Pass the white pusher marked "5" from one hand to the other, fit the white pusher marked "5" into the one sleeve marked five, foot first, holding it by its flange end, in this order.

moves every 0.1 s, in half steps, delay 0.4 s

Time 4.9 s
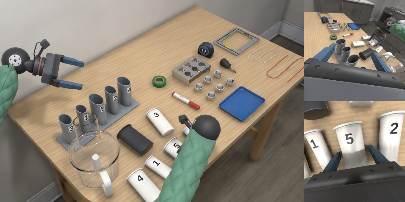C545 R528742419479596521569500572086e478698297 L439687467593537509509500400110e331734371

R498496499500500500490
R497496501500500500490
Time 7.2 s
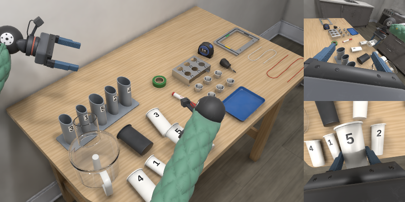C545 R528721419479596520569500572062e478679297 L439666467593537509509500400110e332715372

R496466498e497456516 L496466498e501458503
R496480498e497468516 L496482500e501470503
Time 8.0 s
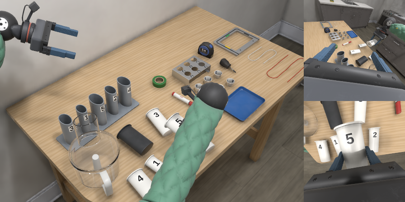C545 R528709419479596520569500572062e478665297 L439654467593537509509500400110e331701371

R486490516509506504500 L513498506496502505500
R480488530516510507500 L531500509491502511500
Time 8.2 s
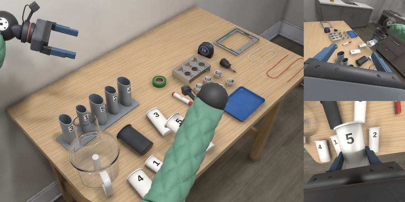C545 R528709419479596520569500572062e478665297 L439654467593537509509500400110e331701371

R471486546524512511500 L548502515486502516500
R467482555532514512500e463528525 L558502517485504519500
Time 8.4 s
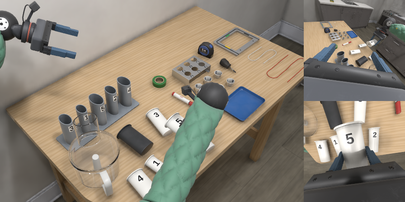C545 R528709419478595521569500572062e478666297 L439654467592537509509500400110e331701372

R466482557534516513500 L558504517484504521500
R464482556533518515500 L556504516484504521500
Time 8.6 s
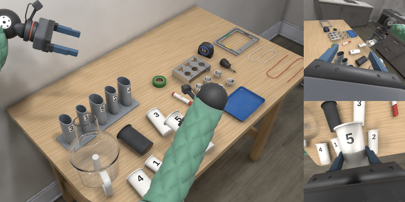C545 R526708421477594525571498570062e477666297 L441654467592540507508498400083e332700373

R465478554531516514500 L557504515487504520500
R465478554531516514500 L558504513487504520500
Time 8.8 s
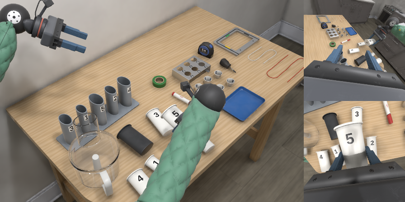C545 R523707427475590535575495566062e475668297 L448655469589546504508493401070e337698377

R467478555533516515500e448530534 L560506514484502521500
R467482555533516515500e443532538 L558510513484502521500
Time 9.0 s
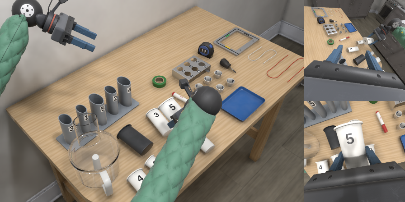C545 R520705433473583548579491561062e470672298 L455656471585553499507487401070e343694383

R467480555534518513500e444528536 L557510510484504521500
R467478553532518512500e446522537 L556512507485504519500
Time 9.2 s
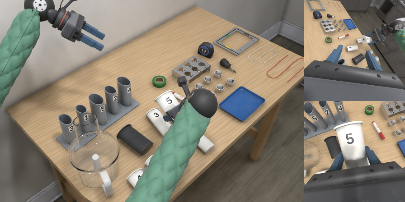C545 R516703440472574561584488553062e463677300 L463657473579560494506481402070e351688391

R467478553531516514500e444520541 L556512507485504519500
R468478552533516515500e445518545 L555518505485504519500
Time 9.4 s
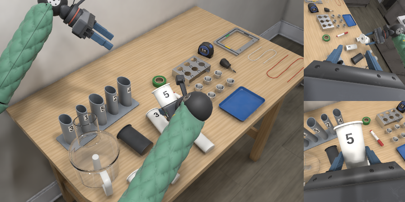C545 R513702445471566569587487548062e460679301 L468658474575565490507477403070e354685393

R470478552533516515500e441516548 L556520503485502519500
R470480548530516511500e443512549 L554526498486502522500
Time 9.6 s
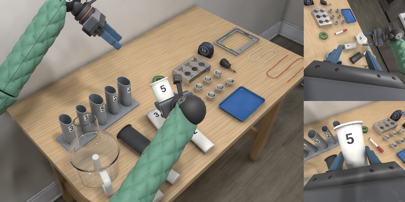C545 R510700451473556578590486541062e454683304 L475660475570570485507472404070e360680398

R475484537523512508500 L548530495486504522500
R482484525516510507500 L540530489487504518500
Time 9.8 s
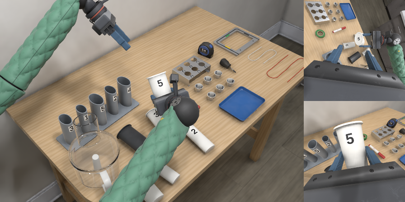C545 R507698458476543587594488532062e444688308 L482663476563575478508465407070e367672404

R489490515511506505500 L530528487489502515500
R493494506505502502500 L516522488491502509500
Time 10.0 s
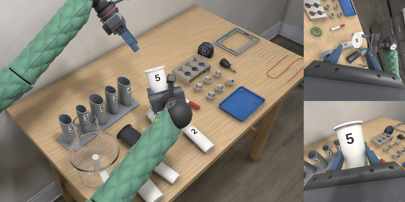C545 R504696463478534592596489527062e441689310 L488665476558577474510462408070e370669405

L506512492496500505500
R496494500 L500504496499500502500
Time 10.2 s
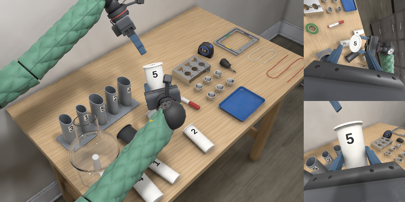C545 R502695467482525595597490521062e433691314 L494670475550581468512457411070e377660409

hold
L496496500500500500500
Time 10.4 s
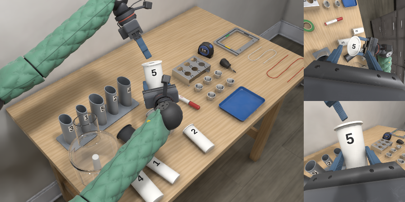C545 R502694468483522596598491520062e432691315 L496673474546581465513454412070e379658410

hold
hold
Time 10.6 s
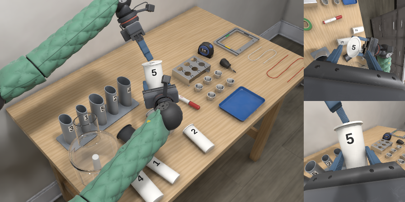C545 R501694468483522596598491520062e432691315 L497674473545582464514454412070e379657410

hold
hold
L495494498
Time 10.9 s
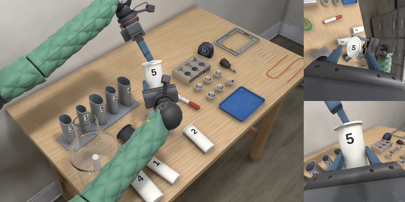C545 R501694468483522596598491520062e432691315 L497674474545582464514454412070e379657410

L495492498
hold
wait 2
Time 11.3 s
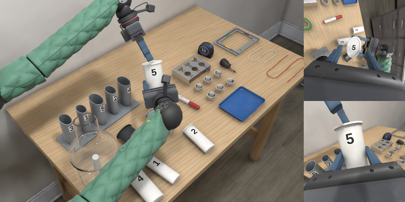C545 R501694468482522596598491520062e432691315 L497674473545582464514454412070e379657410

L501506498
L508518497
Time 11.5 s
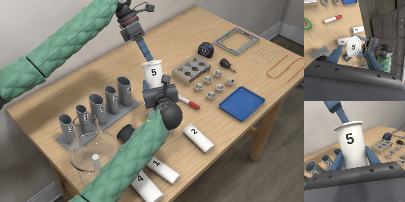C545 R501694468482522596598491520062e432691315 L497673473545582464514454412070e379657410

L512524492500502500500
L513524490
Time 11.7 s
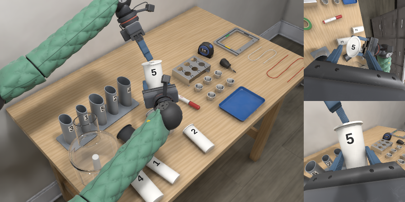C545 R501694468482522596598491520062e432691315 L497673473545582464514454412070e379657410

L508516493
L502508495
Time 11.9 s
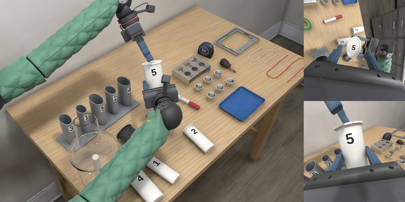C545 R501694468482522596598491520062e432691315 L498675473545582464514454412070e379657410

L497500497
hold
